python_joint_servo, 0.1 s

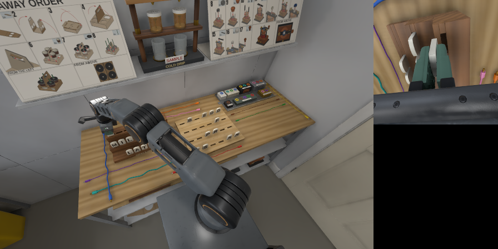R joints -30 64 52 12 57 -67, 598 347 155, 3 21 -98, 100 2 3, 7. Torso joints 543. Base. Camera 10 138 804, 57 -24 -79, -38 -92 0
arm.servo_j([-0.523, 1.116, 0.906, 0.204, 0.996, -1.168])
arm.gripper.move(0.007)
torso.move(0.543)
base.move(0.000, 0.000, 0.000)

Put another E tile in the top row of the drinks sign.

arm.servo_j([-0.520, 1.132, 0.878, 0.203, 1.008, -1.168])
arm.gripper.move(0.000)
